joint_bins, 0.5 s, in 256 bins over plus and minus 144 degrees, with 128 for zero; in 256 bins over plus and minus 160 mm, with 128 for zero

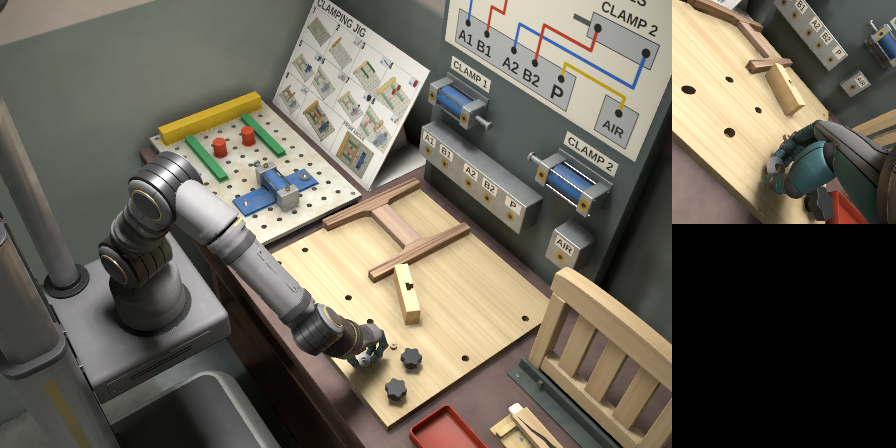R joints 70 23 4 107 49 45 -101, 322 -347 46, 0 0 -100, 100 0 0, 19, tips 13 22 104, 18 55 105, 3 53 106. Torso joints 441. Base. Camera -101 -872 1078, 40 58 -71, 82 -57 0

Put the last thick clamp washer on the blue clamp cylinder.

126 117 130 137 127 133 124 15 128 128 128 128 128 128 128 128 128 128 128 128 128
